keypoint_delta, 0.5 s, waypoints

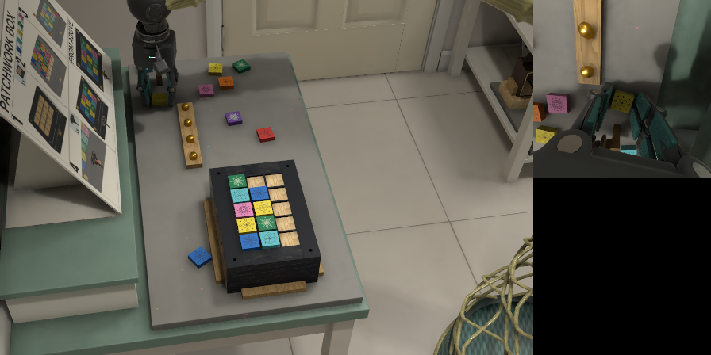R -190 1074 1222, 0 100 0, -100 0 2, 40. Camera 1916, 3 74 68, 100 -3 0

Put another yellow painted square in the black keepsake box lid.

R500494499486500501513500501
